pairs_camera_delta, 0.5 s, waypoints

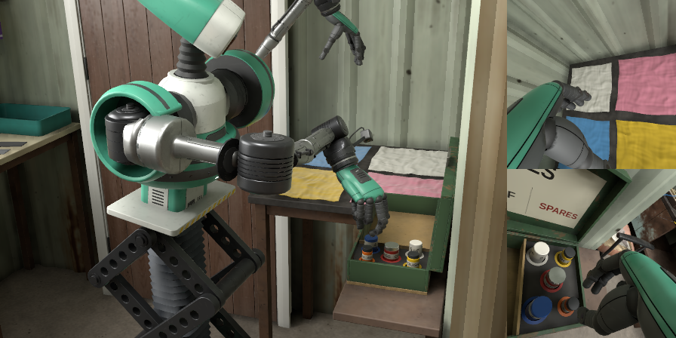R 249 125 1321, 3 94 35, 63 25 -74, 26, tips 15 27 125, 24 68 125, 6 67 125, -10 40 66, -22 39 60. L 257 -324 1781, -16 94 29, -96 -9 -26, 96, tips 15 12 123, 21 -106 124, 4 -106 125, -13 -107 122, -28 -104 102. Base. Camera 1487, -3 -94 -34

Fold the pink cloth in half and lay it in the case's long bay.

R: position x=+0 y=+0 z=+0 grip=+1 thumb thumb_x=+0 thumb_y=+0 thumb_z=+0 index index_x=+0 index_y=+0 index_z=+0 middle middle_x=+0 middle_y=+0 middle_z=+0 ring ring_x=+0 ring_y=+0 ring_z=-1 little little_x=+0 little_y=+0 little_z=+0 | L: position x=+7 y=+3 z=-9 rotation rx=+0.1 ry=+0.9 rz=+0.3 | base forward=+1 left=+1 turn_left=+0.9
